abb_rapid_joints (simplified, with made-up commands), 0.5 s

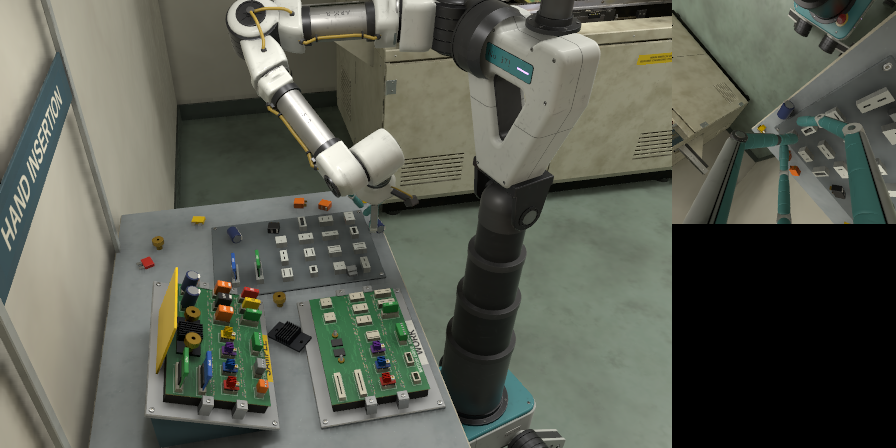R joints 92 30 -124 128 -90 91 -84, 193 -208 70, -26 -49 -83, 96 -4 -28, 37, tips 0 17 189, 25 15 200, -25 14 200. Torso joints 435. Base. Camera 758 748 892, -35 -71 -61, -89 45 -1
MoveAbsJ [91.7,30.1,-123.9,128.1,-89.8,90.7,-84.3], v10, fine, tool0;
g_MoveTo 37.2;
Set_thumb [0.0,17.0,188.6];
Set_index [25.4,14.5,199.5];
Set_middle [-24.9,14.5,199.9];
Set_torso [435.3];
Set_base [0.0,0.0,0.0];

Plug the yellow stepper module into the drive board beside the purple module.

MoveAbsJ [91.4,31.1,-130.3,132.7,-94.8,93.3,-116.0], v150, fine, tool0;
Set_index [25.4,14.7,199.5];
Set_middle [-24.8,14.3,200.0];
